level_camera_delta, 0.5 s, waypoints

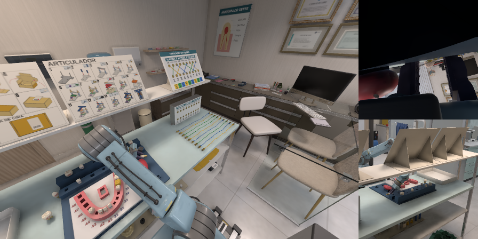R -258 670 533, 58 77 26, -24 -14 96, 23. Base. Camera 697, 0 56 83, 100 0 0

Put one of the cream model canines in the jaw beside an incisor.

R500502502500500500477 B500500500
